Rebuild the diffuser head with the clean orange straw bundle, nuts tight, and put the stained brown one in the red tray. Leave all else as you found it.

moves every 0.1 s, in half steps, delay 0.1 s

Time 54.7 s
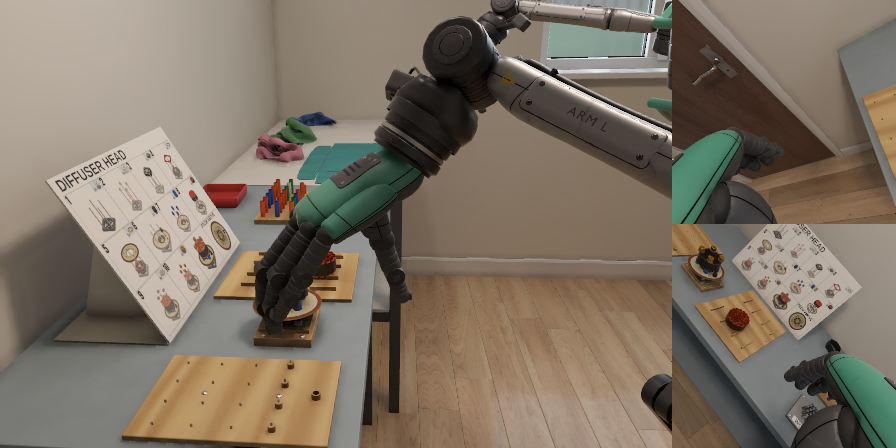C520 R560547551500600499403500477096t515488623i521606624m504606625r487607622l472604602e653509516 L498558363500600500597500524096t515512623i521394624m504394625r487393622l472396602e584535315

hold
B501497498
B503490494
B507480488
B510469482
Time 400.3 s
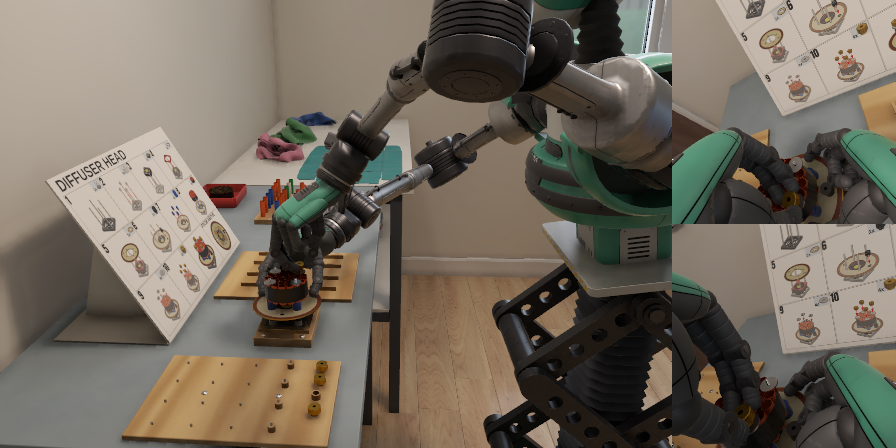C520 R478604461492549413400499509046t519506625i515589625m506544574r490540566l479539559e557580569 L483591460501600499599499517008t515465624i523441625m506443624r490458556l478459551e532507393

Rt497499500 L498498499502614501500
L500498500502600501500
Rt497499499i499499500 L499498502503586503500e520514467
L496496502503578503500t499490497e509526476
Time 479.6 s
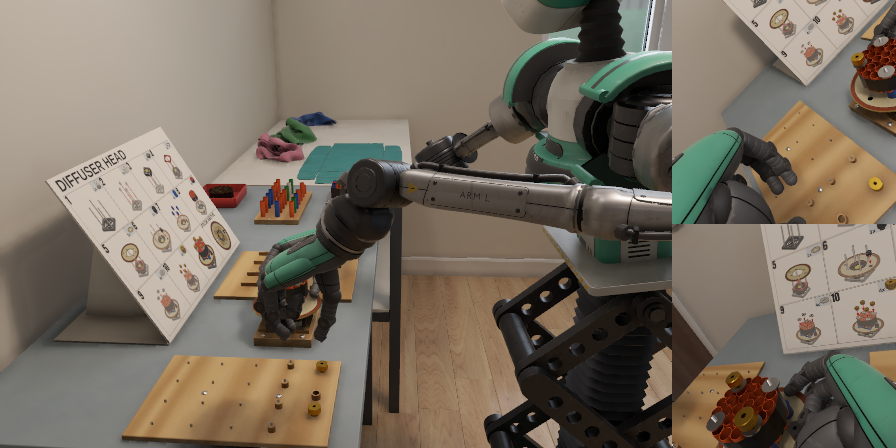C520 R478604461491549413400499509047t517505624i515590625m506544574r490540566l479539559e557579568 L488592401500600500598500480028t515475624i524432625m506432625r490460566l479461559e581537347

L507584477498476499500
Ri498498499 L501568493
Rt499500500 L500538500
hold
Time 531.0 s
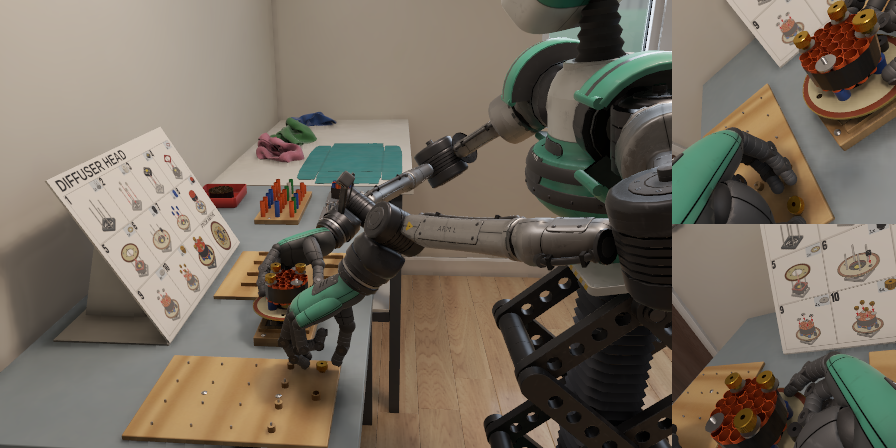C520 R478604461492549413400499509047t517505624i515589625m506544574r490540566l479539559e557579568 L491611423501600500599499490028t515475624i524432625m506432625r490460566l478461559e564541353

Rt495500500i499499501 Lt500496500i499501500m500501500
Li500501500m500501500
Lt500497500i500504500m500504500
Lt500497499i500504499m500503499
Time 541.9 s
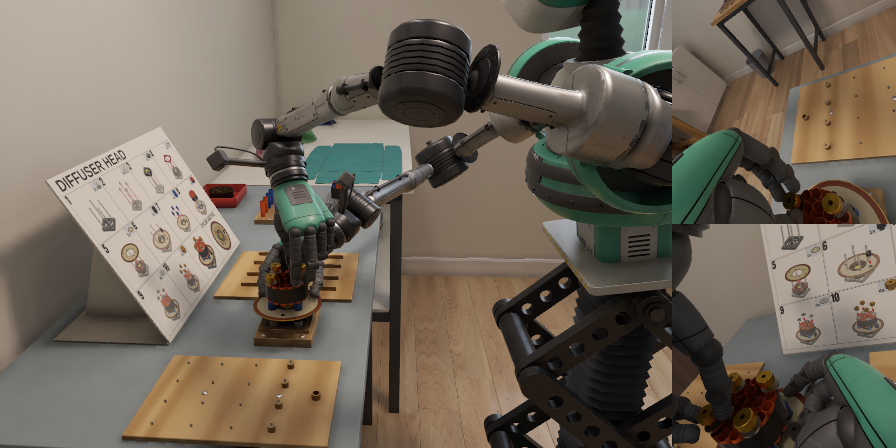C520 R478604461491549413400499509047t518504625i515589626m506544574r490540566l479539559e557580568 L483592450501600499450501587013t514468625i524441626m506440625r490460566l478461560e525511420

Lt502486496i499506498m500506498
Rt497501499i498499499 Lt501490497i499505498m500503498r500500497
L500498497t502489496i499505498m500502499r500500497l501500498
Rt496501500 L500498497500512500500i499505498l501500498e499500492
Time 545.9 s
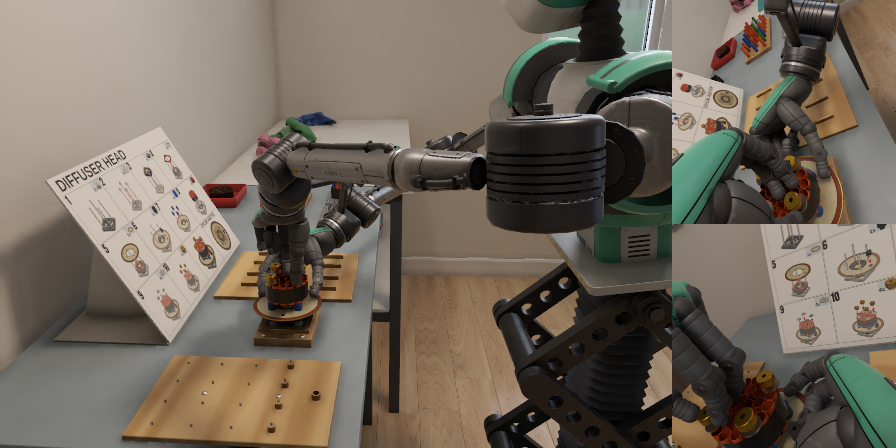C520 R478604461492549413400499509046t517505625i515589625m506544574r490540566l479539559e557579568 L482591449501600499534499406018t514470624i524436625m506437624r490458557l478460553e544530366

L500498500500418500500r500501506
L502502501500418500500r500501505l500500502e504498495
L500500500499414502500t500501500i500499500m500499500r500501505
Ri499499500 L498502499500406500500r500500502l500500502
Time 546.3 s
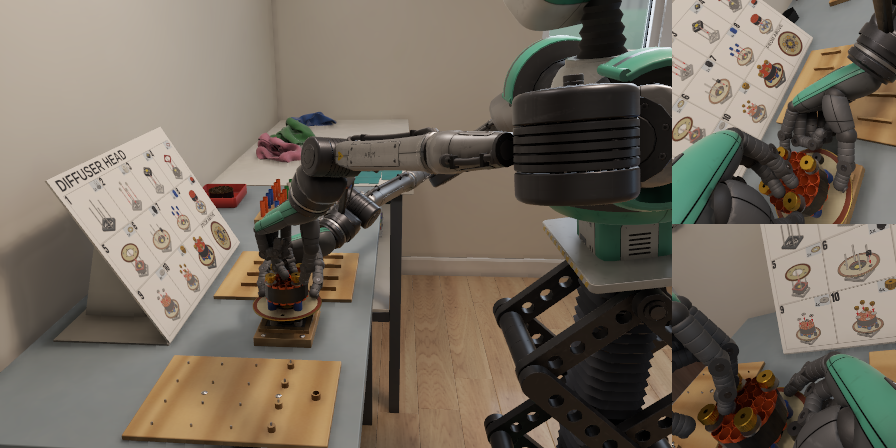C520 R478604461492549413400499509046t518505625i515589625m506544574r490540566l479539559e557579568 L482590449501600500576499435020t515471624i524436625m506436625r490459563l479461556e546526365

Rt498499500 L496496499499398502500r500500501
Rt498499499 L499500502498390499500r500500501l500500502e447486560
L499500502497382500500
L499500502497376500500e433492598
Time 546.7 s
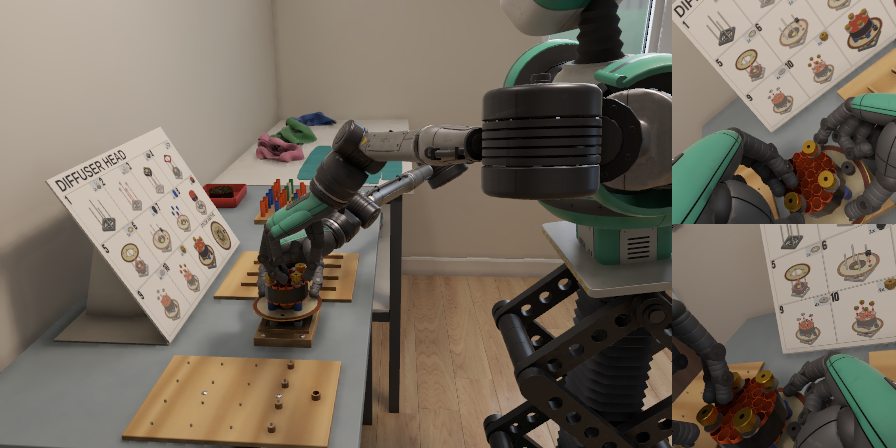C520 R478604461491549413400499509046t518505625i515589625m506544574r490540566l479539559e557580569 L482591449501600500600499500021t515471624i524435626m506435625r490460566l478461558e539526372

L502504501497374500500e438500605
L500502503498374499500e448502605
Ri498499500 L502502501498374499500e461486606
L503504500497374497500e476456606
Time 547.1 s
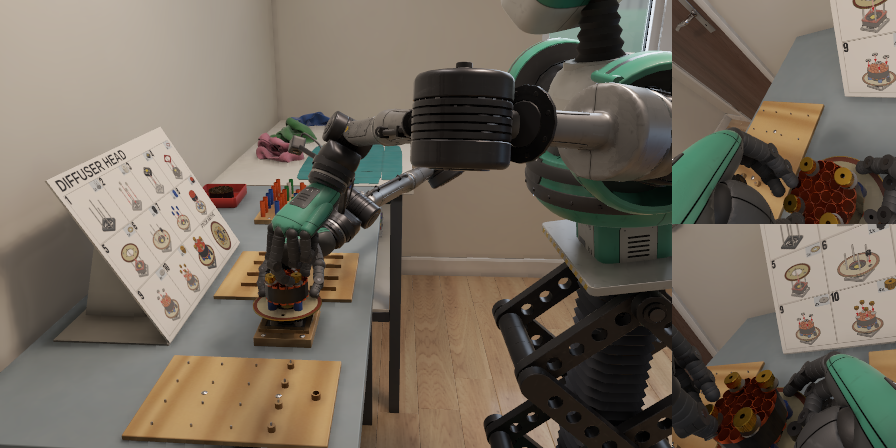C520 R478604461491549413400499509047t518504624i515589625m506544574r490540566l479539559e557580568 L482591450500600501555499584021t515471624i524435626m506435625r490460566l478461559e525524396

L503500500497374497500t500499500i500502500m500501500e486452603
L500498503498394499500t500496500i500506500m500505500e493470580
Rt499500501 L499496502500422500500e496486551
Ri498500500 L500502500500440500500t500496500i500506500m500505500e497496534
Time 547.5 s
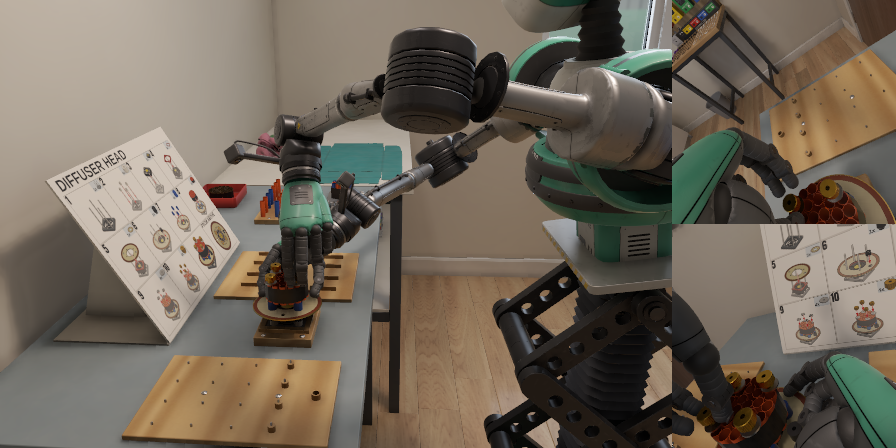C520 R478604461492549413400499509047t517504624i515589625m506544574r490540566l479539559e557580568 L482591450500600500478500597017t515469624i524438626m506438625r490460566l478461559e523517412

Rt499501501e498498499 L500500500500446500500t500496500m500503500e507468545
Rt499501500 L500500500501452498500t500499500i499501500m500501500e518444565
L498496499500470500500t501494498i499503499m500502499r500500499l501500499
L498496499500488500500t502489497i499505498m500504498r500500497l501500497e506486518
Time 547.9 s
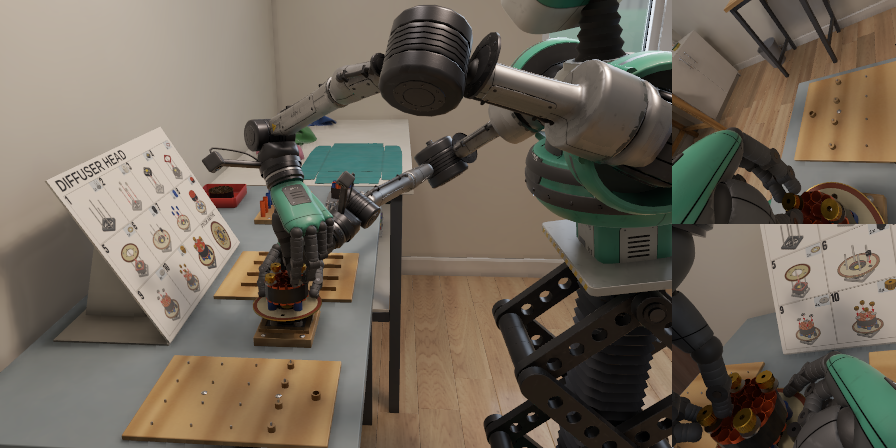C520 R478604461491549413400499509046t518505625i515589626m506544574r490540566l479539559e557579568 L482591450500600500444500583011t514468625i524442626m506441625r490460566l478461559e525510422

Lt502487495i499506497m499505497
Rt499500500i497500499 Lt501488496r500500497
L501500498500508500500t501486496i499506498m500505498r500500497l501499498
L501500498501550498500t501487496r500500497l501499498e498502472
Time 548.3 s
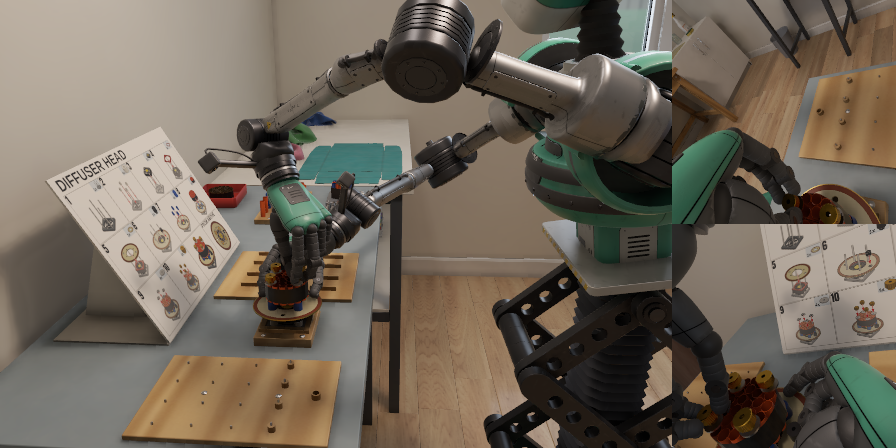C520 R478604461491549413400499509046t518505625i515588626m506544574r490540566l479539559e557580568 L482591450500600500442501582008t515466624i524443625m506443624r490460563l479461556e525510423

Rt499500500 L500498497501596498500r500500497l500499498e501500440
L497498497500620500500r500500497l500500498
Ri498500500 L497498497502626501500
Rt499499499 L498498499500628500500t501486496r500499497l500500498e520480420
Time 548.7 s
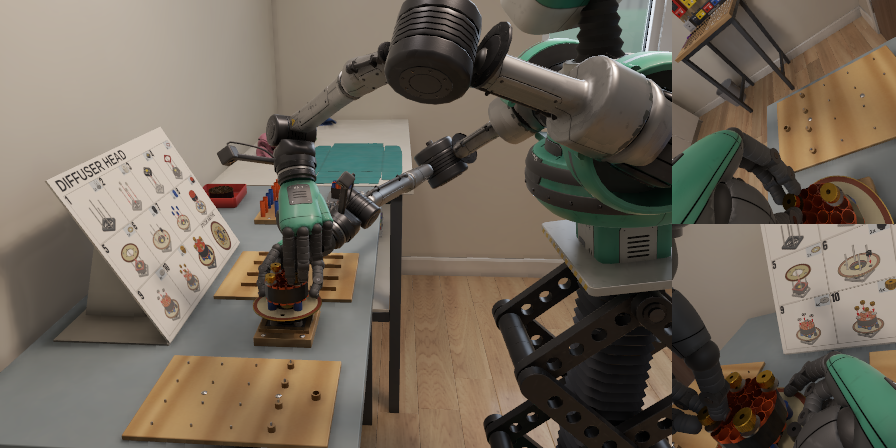C520 R478604461492549413400499509046t518505625i515589625m506544574r490540566l479539559e557580568 L482591450501600500493500600008t515466624i524444625m506444624r491460560l479460554e526509414

L498498499500628500500
L498500499500626500500e529508388
Rt499499500 L498500499501626498500r499499499l500499499e535532375
L498498499503626500500
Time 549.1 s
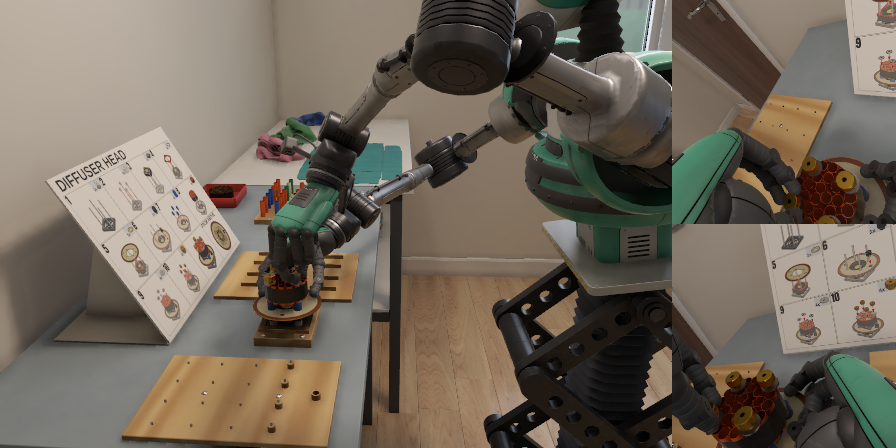C520 R478604461492549413400499509047t518505624i515589625m506544574r490540566l479539559e557579568 L482591450501600500574500568007t515466624i524443625m507444624r491459557l479460552e531506396

L500498500502626501500e554550380
L500498500502618501500m499503499r500499499l500499499
Rt499500500 L500500500502608501500
L497498500503598503500
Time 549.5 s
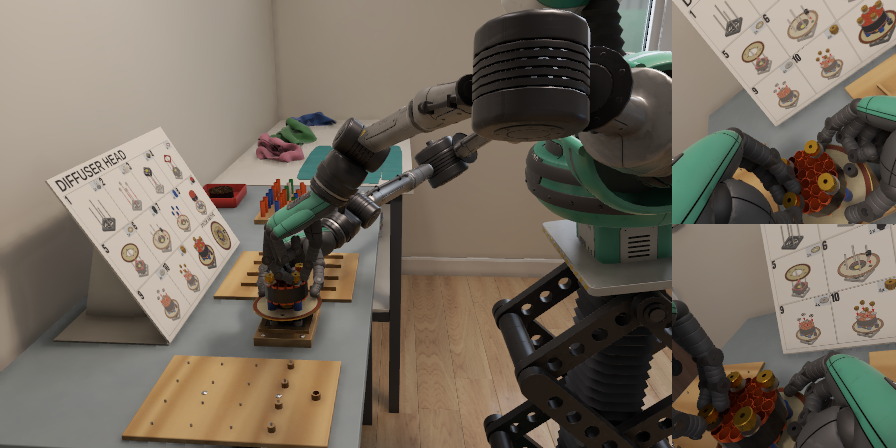C520 R478604461491549413400499509047t518504624i515589625m506544574r490540566l479539559e557579568 L482591450502600499599498488007t515465624i524443625m506443624r490458557l478459551e541515374

Ri499500500 L497498500503588503500
Rt500501500 L497498500503580503500
Re500500500 L496498502502576501500t500489496i498508497r500499500e500544487
L496500502503578500500e490568494
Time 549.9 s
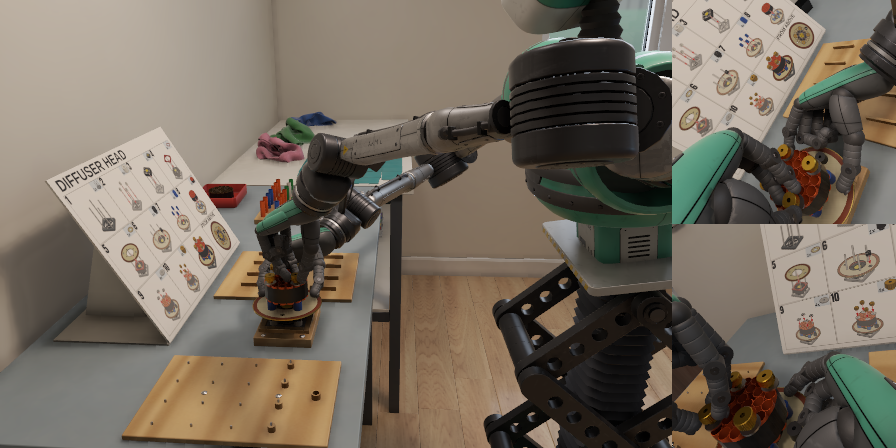C520 R478604461491549413400499509047t518504624i515589625m506544574r490540566l479539559e557580568 L482591450500600499572499431007t515465624i524443625m506443625r490458556l478458551e546519367

Rt499501501 L499500502501582498500e481574504
L500500500500588500500
Ri498499501 L500502500500602500500
Rt498501500 L499500502500614500500
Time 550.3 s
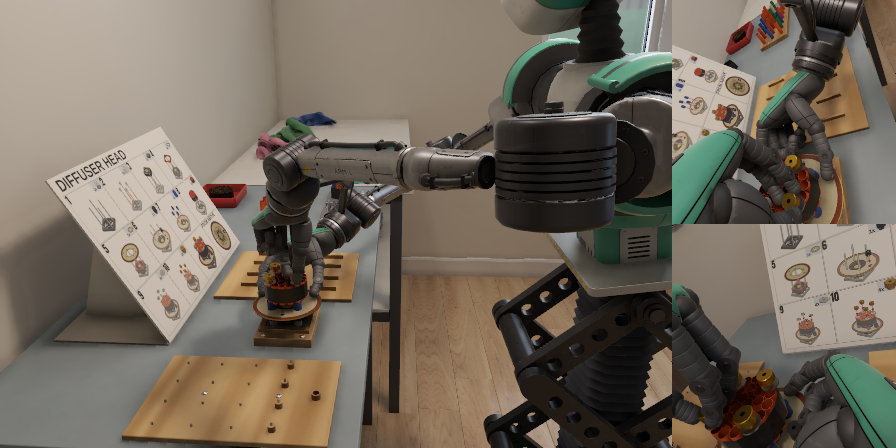C520 R478604461491549414400499509046t519505625i515589625m506544574r490540566l479539559e557580569 L482591449500600499514499401007t514465624i524443625m506443624r490457556l478458551e540534370

Ri498499500 L500500503501622498500e436516585
L500502503501624498500
Rt498500500 L500502503500626500500e441502610
L500502503500614500500t500491498i499505499m500503499
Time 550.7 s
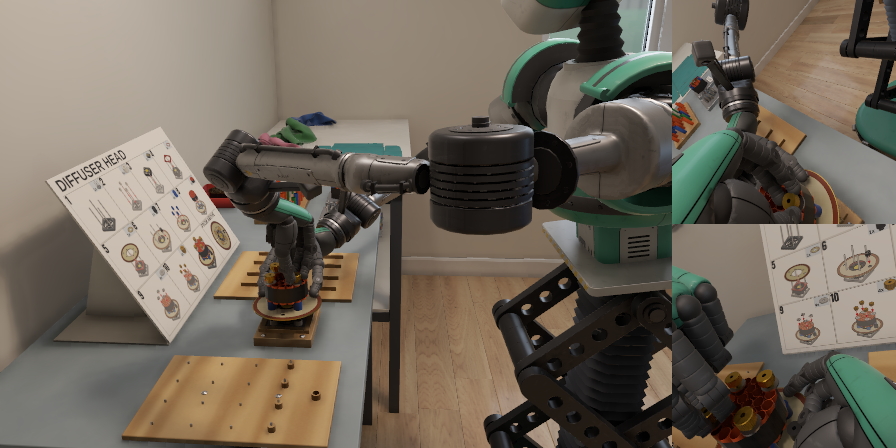C520 R478604461491549413400499509046t518505625i515589626m506544574r490540566l479539559e557580568 L482591450500600501434501425007t514465624i524443625m506443624r490457556l478458551e527537388

Rt498500500 L499500502497568500500t500497500i500501500m500501500
L499500502497510500500t500501500i500499500m500499500
Rt498499500 L498500499496450502500t500501499m500498500e516496459
L498500496499408502500t500502499i500498499m500497500
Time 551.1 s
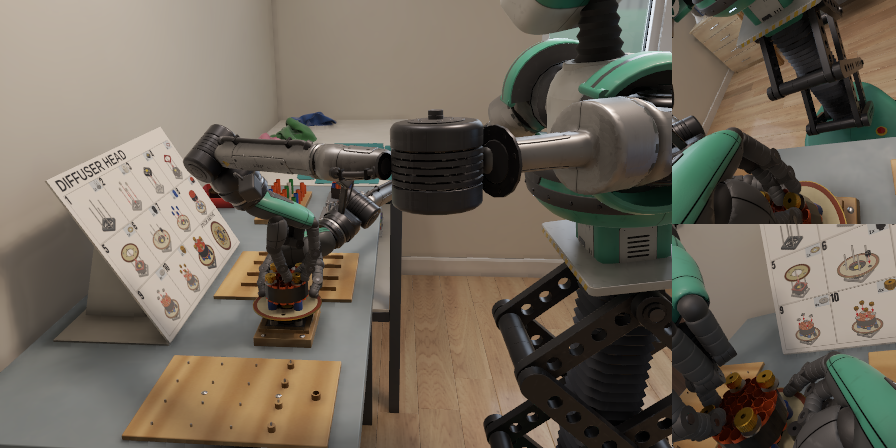C520 R478604461491549413400499509046t518505625i515589626m506544574r490540566l479539559e557580568 L482591450501600500411501454009t515466625i525442626m506443625r490457556l478458551e524537396

L498500496499384502500t500502499i500498499m500496500e550492398
Rt498499499 L500500497500376500500t500504500i500496500m500496500
L498498499500376500500t500502500e565482408
L498498499502382501500m500497500
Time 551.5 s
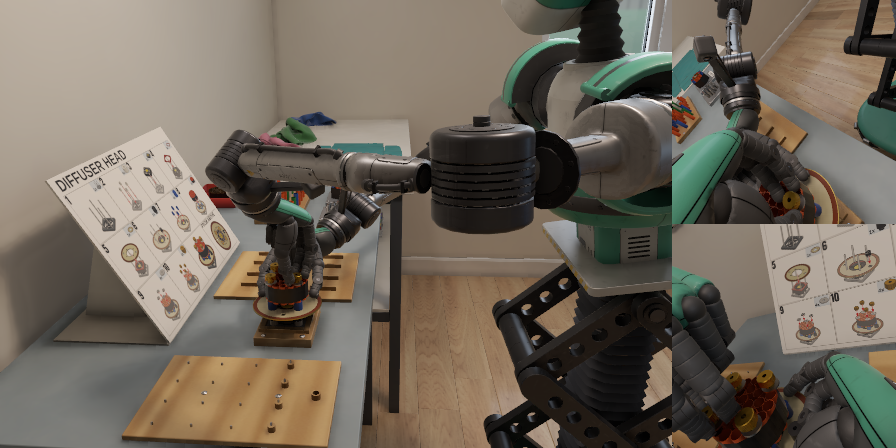C520 R478604461491549413400499509046t518505624i515589626m506544574r490540566l479539559e557580569 L482591450501600499476499403016t514470623i525438625m506439624r490457556l478458551e537535373

Rt498499500i498499499 L501498498502396501500i499498500m500497500r500500503l500501501e555462444
L503500500502408501500t501501501m500498501r500501504l501502505
L500498500500416503500m501498501r500502507l500502504
L500502500500418500500l501502506
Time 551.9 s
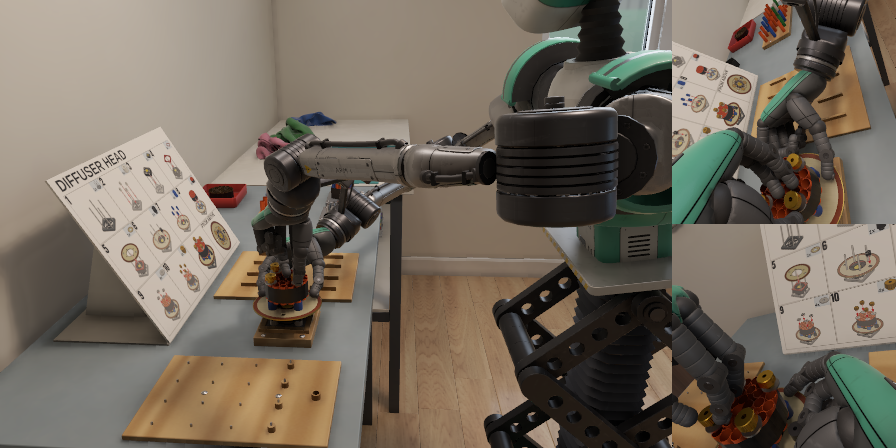C520 R478604461491549413400499509047t517504624i515589625m506544574r490540566l479539559e557579568 L482591450501600499546499411020t515471624i524436625m506436625r490458559l478460553e545528365

Rt499500500i499499500 L500498500500416500500r500500503e505490497
L500500500500414500500r500500502l501500504
L500500500500408500500r500500502l500500502
L499500502499400502500r500501503
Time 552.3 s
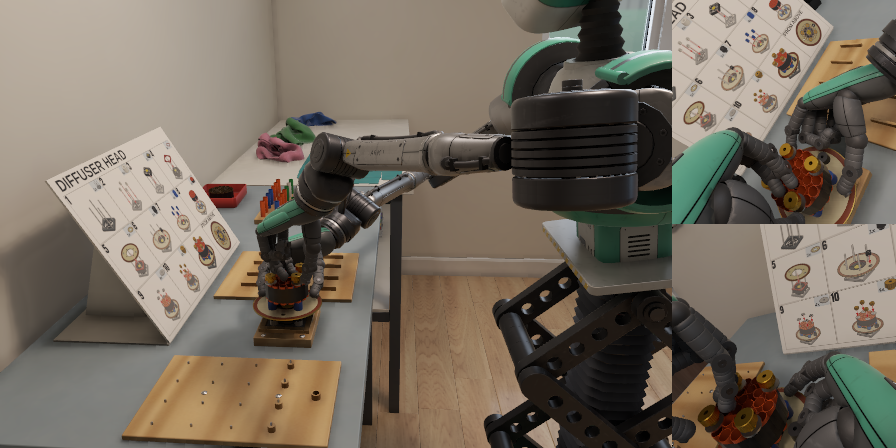C520 R478604461491549413400499509047t518505624i515589625m506544574r490540566l479539559e557579568 L482591449501600500584499446021t515471624i524436625m507435625r490459564l479461558e546527365

Rt499500500i499499501 L497500500497390500500r500501501l500500501
L497500500497382500500r500501501e436484582
L499502502498376499500
L499500502497374500500
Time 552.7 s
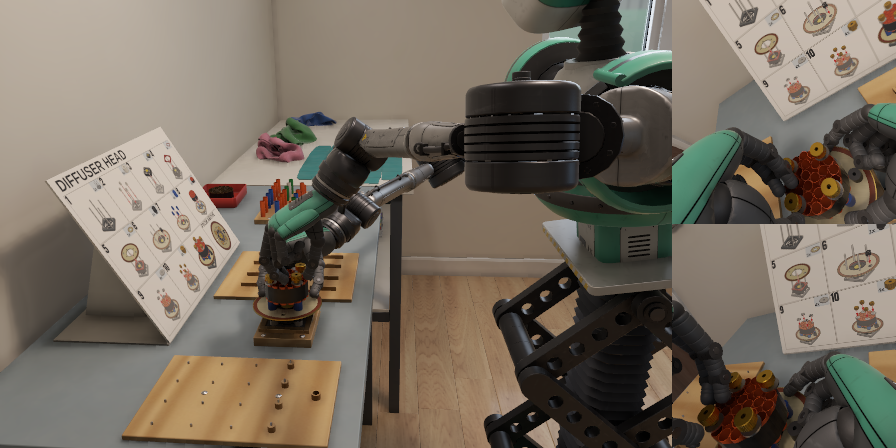C520 R478604461491549413400499509046t518505624i515589626m506544574r490540566l479539559e557579568 L482591449500600500595500530021t515471625i524436625m507435625r490460566l479461560e533525380

Ri498499500 L502502501497374500500e446510604
L503502500498374499500e460484603
L503502500497374497500e474456609
Rt499500500 L502498501497374497500t500499500m500501500e486448603
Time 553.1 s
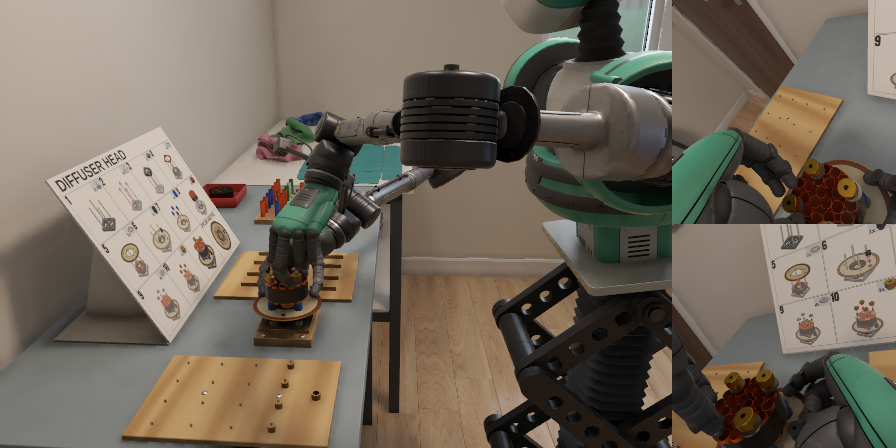C520 R478604461491549413400499509046t518505624i515589626m506544574r490540566l479539559e557580568 L482591449499600501537499593021t515471625i524436625m507435625r490460566l479461560e524522401

Ri498499499 L500498503498390499500t500494500i500504500m500505500e494464581
L502500501500418500500e497482553
L500498500500438500500t500495500i500504500m500505500e499494533
Re500500500 L501500498501446498500t500499500i500500501m500501500e505470546
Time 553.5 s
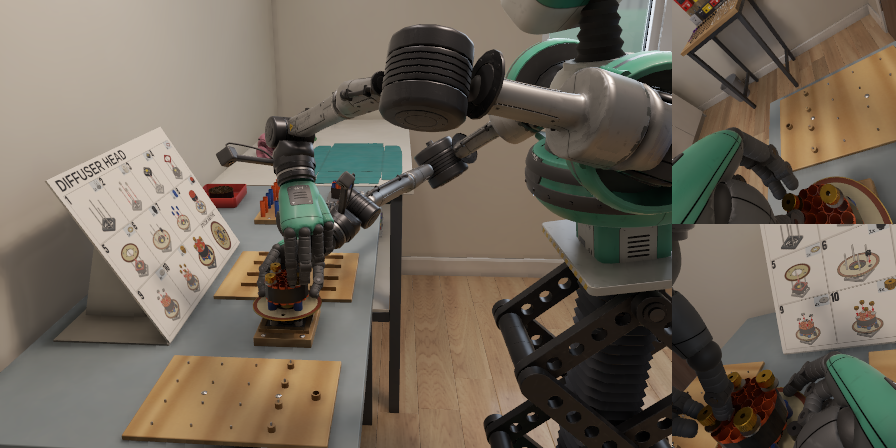C520 R478604461492549413400499509047t518505624i515589625m506544574r490540566l479539559e557580568 L482591450500600500468500595013t515468625i524439625m507439625r490460566l479461560e523517413

L500500500501450498500t501494498i500501499m500501499r500500499l500500499e518444565
L497496500500468500500t501489496i499503498m499503498r500500497l500500497e517454554
Lt502485495i499506498m499505498l501500497
Ri497500500 Lr500500497
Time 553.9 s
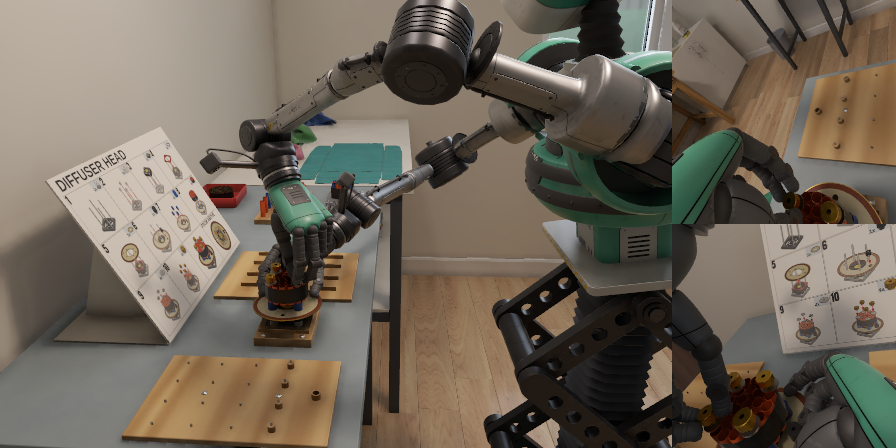C520 R478604461492549413400499509046t518505624i515589625m506544574r490540566l479539559e557580568 L482591450500600500443500582010t514466624i523440625m506441624r490460565l479461559e525510423

Lr500500497l501499497
L500500497500508500500t503487496i499505498m500504498
L501500496500550500500r500500497e498502465
L501498496500596500500m500503499r500500497l500500498e498504438
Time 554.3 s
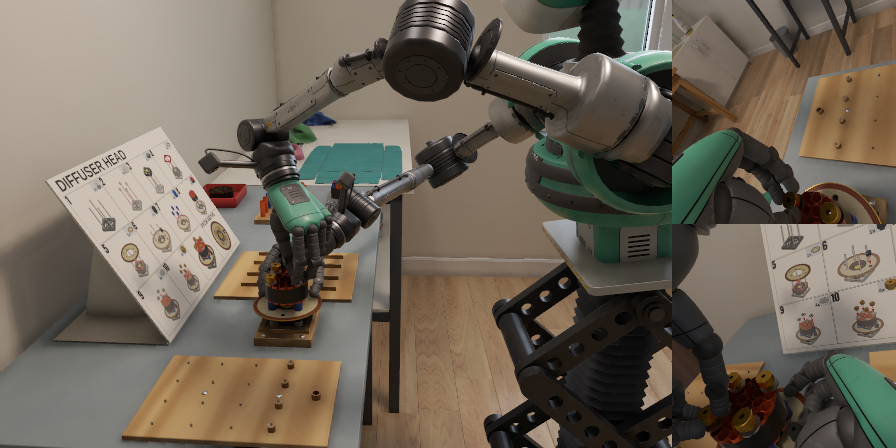C520 R478604461492549413400499509046t518505624i515589625m506544574r490540566l479539559e557579568 L482591450500600500446500584008t514465624i523441625m506443624r490460561l479460555e526509421

L498498496501622498500l500500498
Ri498500500 L498498496500628500500m500501500r500499497l500500498
Rt498500500 L498498496500628500500l500499498e521478419
L500498497500628500500
